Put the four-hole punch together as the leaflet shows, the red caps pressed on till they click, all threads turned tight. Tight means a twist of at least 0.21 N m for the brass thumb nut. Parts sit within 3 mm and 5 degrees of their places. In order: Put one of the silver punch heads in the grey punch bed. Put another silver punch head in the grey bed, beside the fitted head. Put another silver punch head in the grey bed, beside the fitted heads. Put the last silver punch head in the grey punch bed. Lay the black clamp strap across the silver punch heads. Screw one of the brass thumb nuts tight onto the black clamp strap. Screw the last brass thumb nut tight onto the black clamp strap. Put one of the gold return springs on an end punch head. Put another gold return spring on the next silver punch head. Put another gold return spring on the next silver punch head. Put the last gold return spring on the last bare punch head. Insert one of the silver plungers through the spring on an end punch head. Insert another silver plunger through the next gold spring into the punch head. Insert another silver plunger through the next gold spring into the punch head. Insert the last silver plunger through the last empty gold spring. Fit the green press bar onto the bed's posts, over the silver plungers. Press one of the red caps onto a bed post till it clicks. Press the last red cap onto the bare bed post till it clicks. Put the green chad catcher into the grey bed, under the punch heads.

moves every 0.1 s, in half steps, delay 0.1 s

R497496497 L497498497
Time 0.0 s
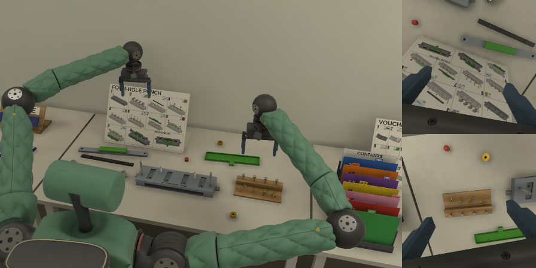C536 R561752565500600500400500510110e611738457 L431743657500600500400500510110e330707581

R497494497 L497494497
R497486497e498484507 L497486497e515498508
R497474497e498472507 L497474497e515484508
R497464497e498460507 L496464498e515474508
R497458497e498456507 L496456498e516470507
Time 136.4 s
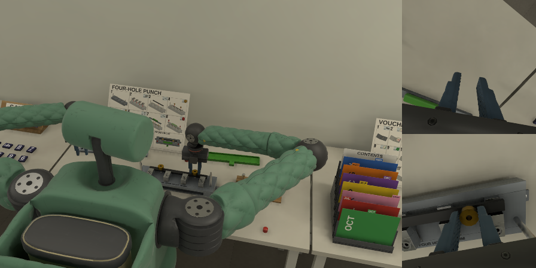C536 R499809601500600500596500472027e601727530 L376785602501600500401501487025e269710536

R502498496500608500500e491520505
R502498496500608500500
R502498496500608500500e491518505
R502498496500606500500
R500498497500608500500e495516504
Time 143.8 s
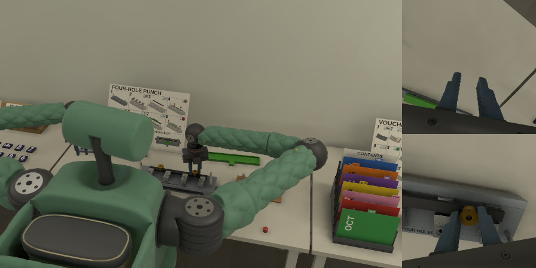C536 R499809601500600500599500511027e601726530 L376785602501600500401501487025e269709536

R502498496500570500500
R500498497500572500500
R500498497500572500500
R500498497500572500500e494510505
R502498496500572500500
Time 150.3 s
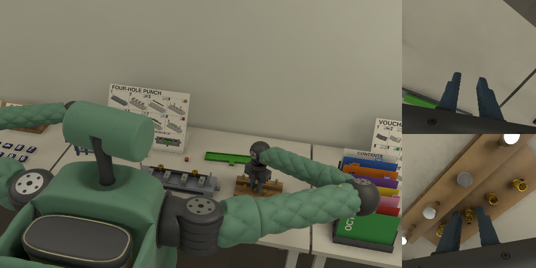C536 R567821586500600500574500432024e629730481 L376785602500600500401501487025e269709536

hold
hold
hold
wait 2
R500476497
R496456498e498484510
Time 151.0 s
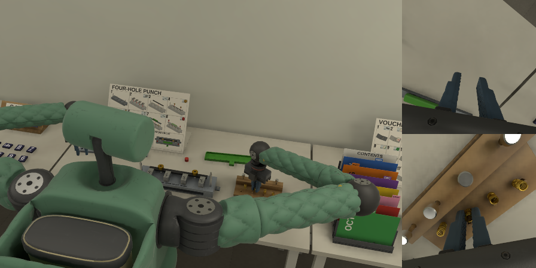C536 R566821586500600500574500432011e629730482 L376785602500600500401500487025e269709536

R480446501e494480521
R456446503500502500500
R427442506500504500500
R404436510498506501500
R392432512498506501500
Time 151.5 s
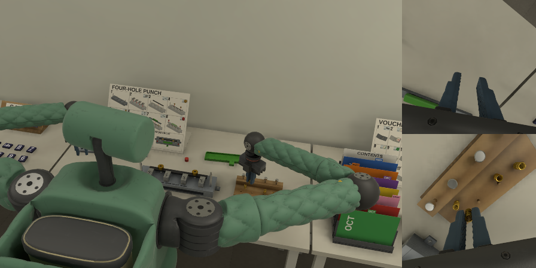C536 R557808587500600500573500431011e628725486 L376785602500600500401500487025e269709536

R390432512500508500500e462480582
R387438511500508500500
R385444513498508501500
R381454511498508501500
R377462512500508500500e435494596
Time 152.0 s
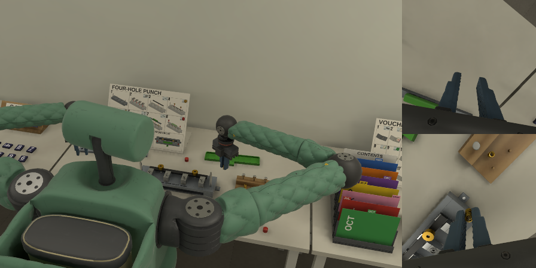C536 R527791591500600500567500426011e619721506 L376785602501600500401501487025e269709536

R377476512501508502500e428496594
R373486513500508503500e422502594 Le509500511
R373502513500508503500e417508593
R374516512500508500500e411520590
R375522513501508502500
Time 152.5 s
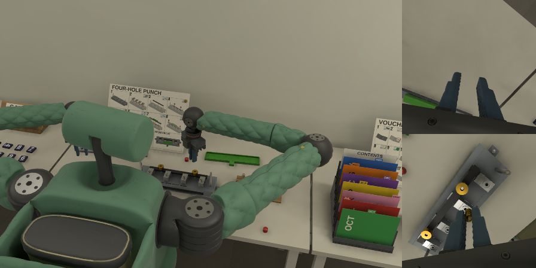C536 R493787596499600499562500421011e601720530 L376786602500600500401500487025e269710536

R380536512501508502500
R378546511501508502500
R387544511501508502500
R400544508e410534552
R416542508501504502500e418530542
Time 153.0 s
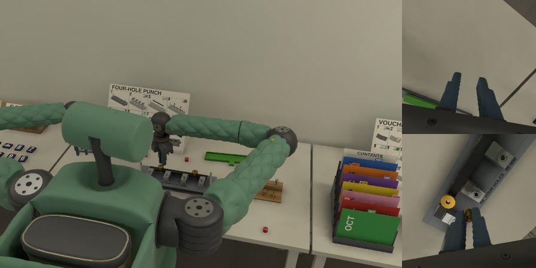C536 R460797600499600499555500417011e576728550 L376785602501600500401501487025e269709536

R451534504
R477530498
R496514498
R502502499500500500500
hold
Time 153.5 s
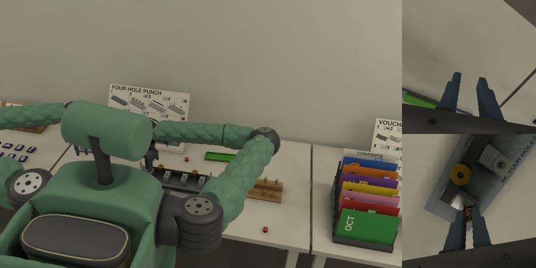C536 R447806602499600499554500416011e565733556 L376785602501600500401501487025e270709537

hold
hold
hold
R505498496
hold
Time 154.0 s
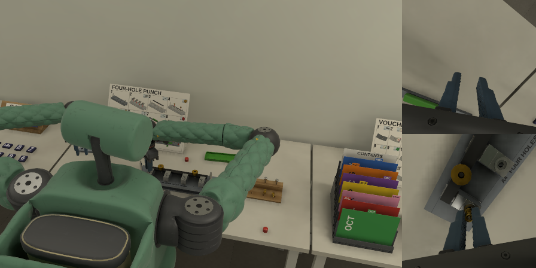C536 R447806602499600499554500416011e564733556 L376785602501600500401501487025e269709536

R503496497
hold
hold
hold
R502498496
R502500496
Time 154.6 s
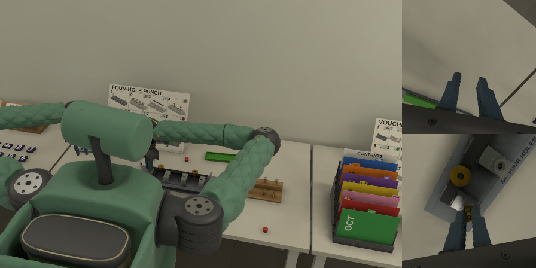C536 R448806602499600499554500416011e565733556 L376785602501600500401501487025e270709537

R502502496
R500504497
R500504497
R502504499
R502502499
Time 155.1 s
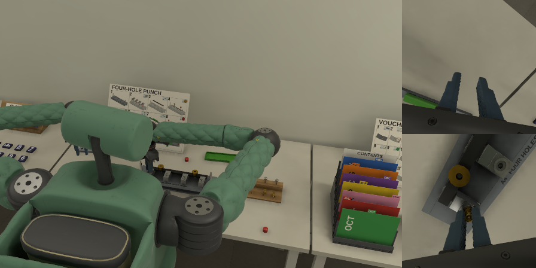C536 R447807602499600499554500416011e565734556 L376785602501600500401501487025e270709537

hold
hold
R500498497500500500510
R500498497500500500509
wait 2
R503496497
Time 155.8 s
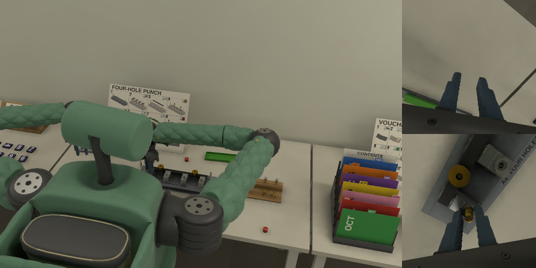C536 R447808602499600499554500416020e565734556 L376785602501600500401501487025e270709537

hold
hold
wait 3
R503476497
R509454498500500500504
R526440497
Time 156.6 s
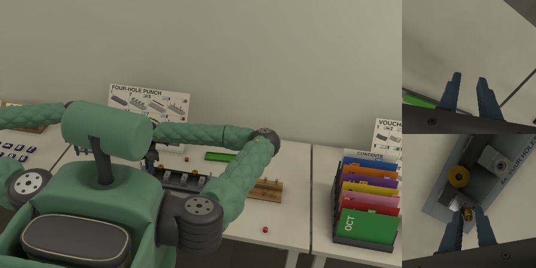C536 R448806602499600499554500416020e565733556 L376785602501600500401501487025e270709537

R546440493
R576448491500494500500
R600464489500484500500
R614484490500478500500e583486446
R622498489500474500500e585488439
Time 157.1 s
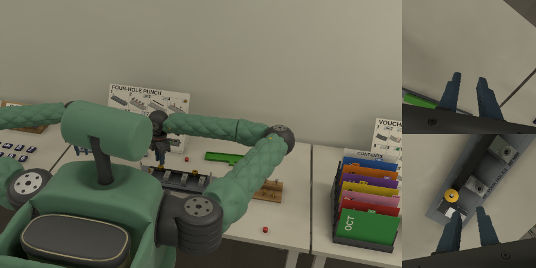C536 R463793600499600499558500419024e579726549 L376785602501600500401501487025e270709537

R620510488500474500500
R622516489499472498500
R623520488499470498500
R623520488500470500500
R623520488500470500500e563498429
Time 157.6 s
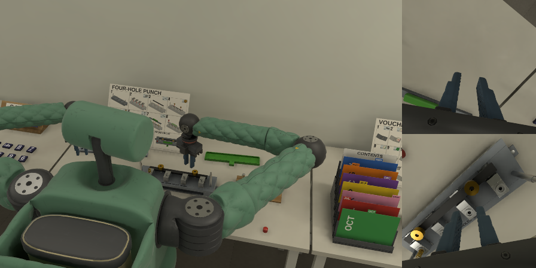C536 R496796597499600499577500436024e601724529 L376785602501600500401501487025e269709536

R620518488502470499500
R622516489502470499500
R622520489500470500500
R624522490500472500500e543502430
R620524488502474499500e537498435
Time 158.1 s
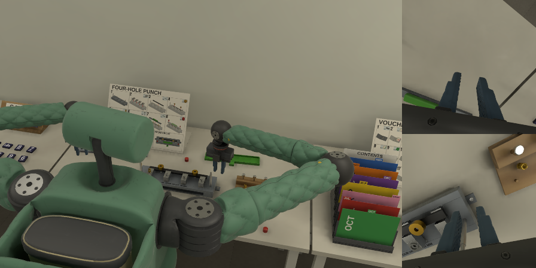C536 R528802594499600499592500461024e618724507 L376785602501600500401501487025e269709536

R608524488502478499500
R590526490500484500500
R559526495500490500500
R529526497
R509514498
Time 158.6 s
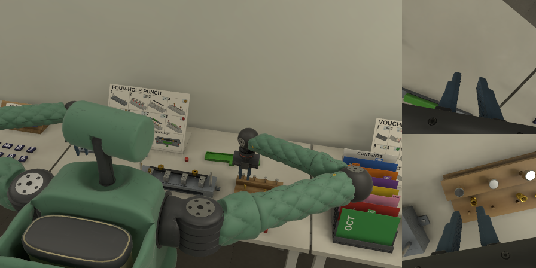C536 R554809592499600499597500478024e626725491 L376785602500600500401501487025e269709536

hold
hold
R500498497
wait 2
R499498498
hold
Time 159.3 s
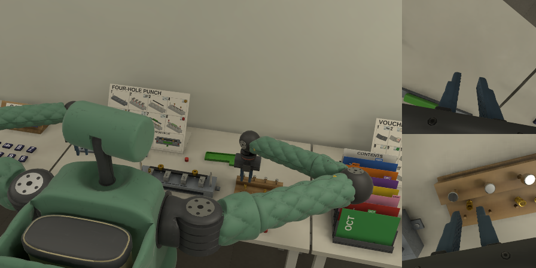C536 R555812591500600500598500478024e626726491 L376785602501600500401501487025e269709536

hold
R500498497
hold
R502508496
R503526497
R503538497
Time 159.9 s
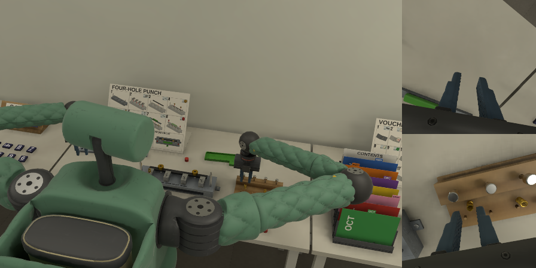C536 R555813591500600500598500478024e626726491 L376785602501600500401501487025e269709536

R502540496
R500528497
R500512497
hold
hold
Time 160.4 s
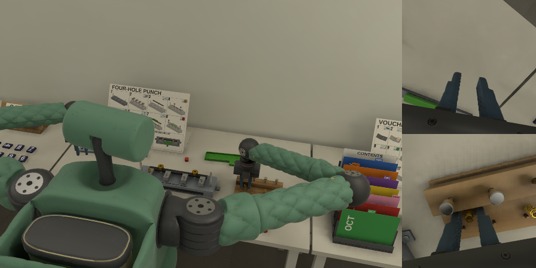C536 R555821591500600499598500478024e625730492 L376785602500600500401501487025e269709536

hold
hold
R502498499502500499476
hold
hold
hold
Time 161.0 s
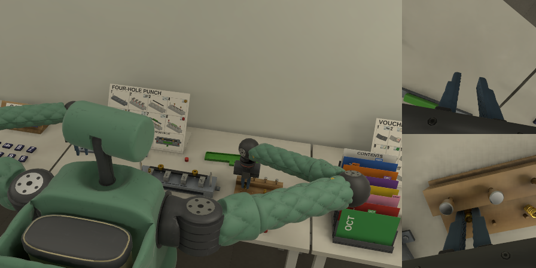C536 R555821591500600500598500478011e625730491 L376785602501600500401501487025e269709536

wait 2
R499476498e496488511
R497452497
R487436497
R472432500500496500500
R441438505498482501500
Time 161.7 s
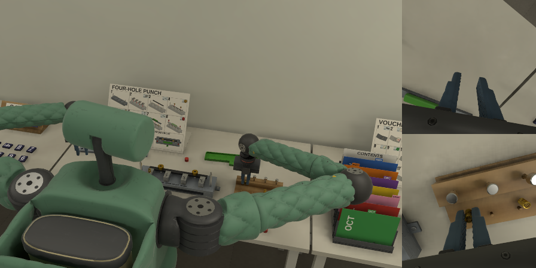C536 R554813591500600500598500478011e626726491 L376785602500600500401501487025e269709536

R416450508498464501500
R397466511500450500500e457488580
R383478510500440500500
R377488509500434500500
R381496508498430501500
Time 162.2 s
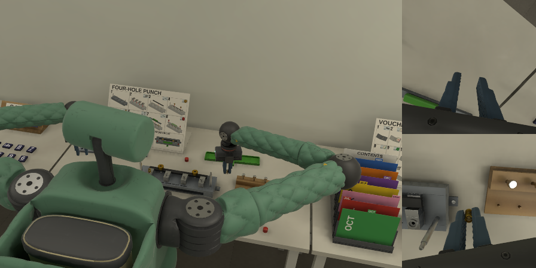C536 R531801594500600500599500514011e619722506 L376785602500600500401500487025e269709536

R380498506498428501500e432504591
R380498506500428500500e427502590
R382498505500428500500e421506587
R380498504498430501500e419506584 Le507502512
R382498500501434502500e416508578
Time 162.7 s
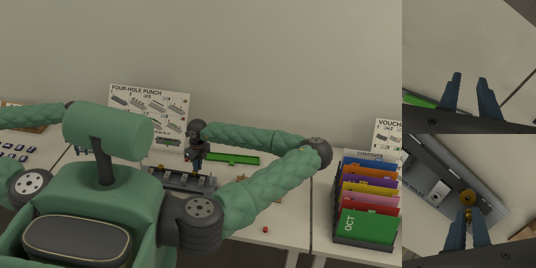C536 R498801597501600499569500573011e602723529 L376785602501600500401501487025e269708536

R382502497501438502500e415508573
R402502496500452500500e425506560
R421510493500464500500
R455518496501480502500
R482522497
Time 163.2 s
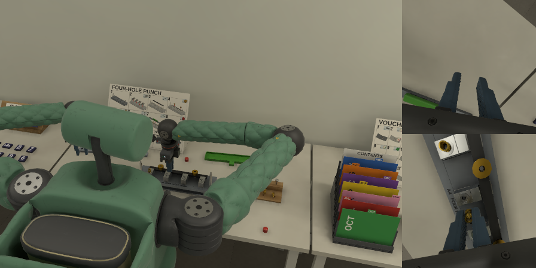C536 R469803597502600499525500597011e582723547 L376785602501600500401501487025e269709536

R497514497
R500504497500500500500
hold
hold
hold
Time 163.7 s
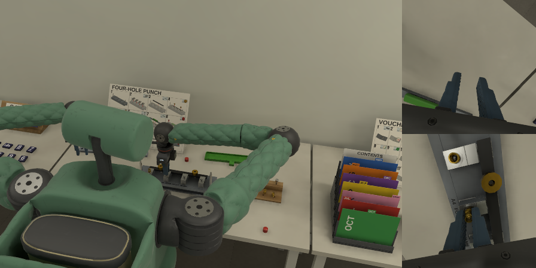C536 R467807597501600499522500598011e580726548 L376785602500600500401501487025e269709536

hold
R503496497
R504496499
hold
hold
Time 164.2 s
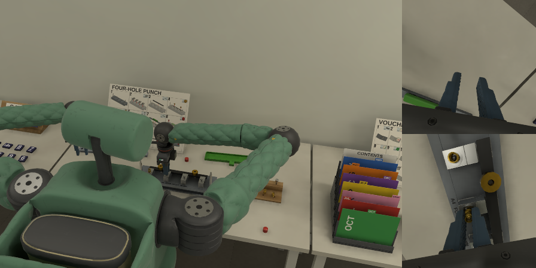C536 R467806598501600499522500598011e580726548 L376785602501600500401501487025e269709536

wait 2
R502498496
R502502496
R502504496
R500504497
R502504499
hold
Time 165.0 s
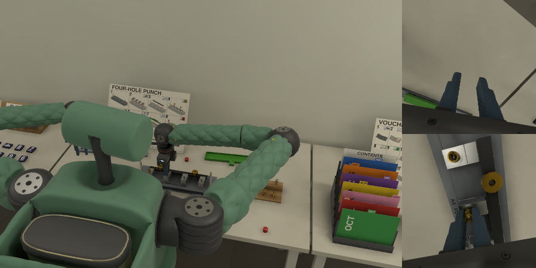C536 R467808597501600499522500598011e580726548 L376785602501600500401501487025e269709536

hold
hold
R500498497500500500510
R500498497500500500509
hold
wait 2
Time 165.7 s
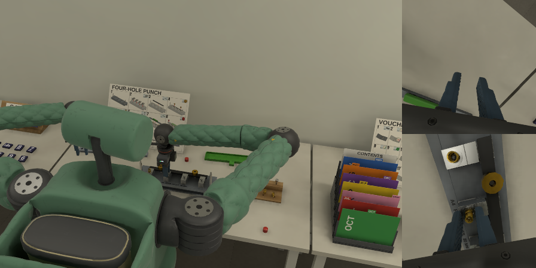C536 R467808597501600499522500598020e580727548 L376785602501600500401501487025e269709536

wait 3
R506476498
R513454497500500500504
R533442493500496500500
R556440489500488500500
R586448488500478500500
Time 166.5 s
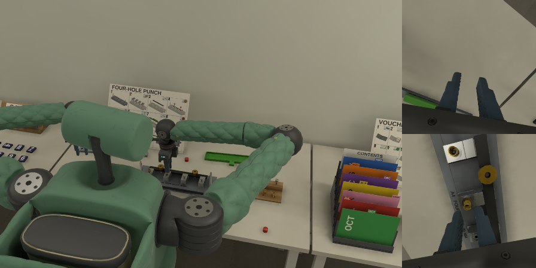C536 R470801597501600499521500598021e583722546 L376785602501600500401501487025e269709536

R608458485500468500500e574474438 Le505500509
R621470485500462500500e579478429
R623478485500458500500e578484424
R623488485498456501500e571496422
R626494486498454501500e568496417
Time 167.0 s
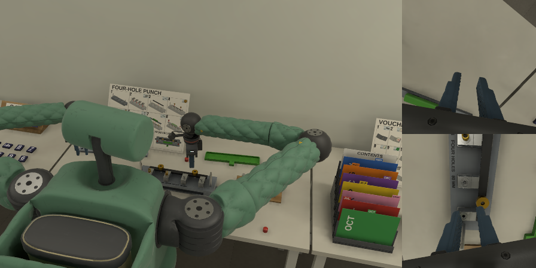C536 R498791593501600500491500600024e604715527 L376785602501600500401501487025e269709536

R622502484500454500500
R622508484500452500500
R626518483500450500500
R625522484500452500500
R621528485499454498500e536510431
